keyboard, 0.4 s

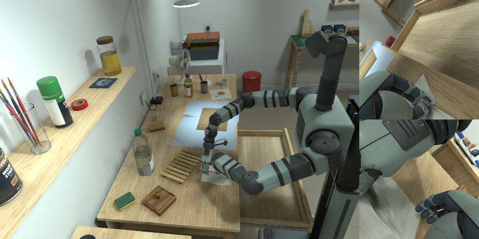R 54 1037 1075, 0 100 1, -41 1 -91, 60, tips 12 3 105, 18 76 106, 3 76 105, -11 75 103. L 154 1065 1026, 0 100 1, -40 1 -91, 0, tips 13 -39 102, 19 -48 105, 6 -46 105, -10 -41 103. Base. Camera 1858, -6 54 84, 99 10 0

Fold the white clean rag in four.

R> r3 w1 z4 thumb 0 -1 0 middle 0 1 0 ring 0 2 0 L> r6
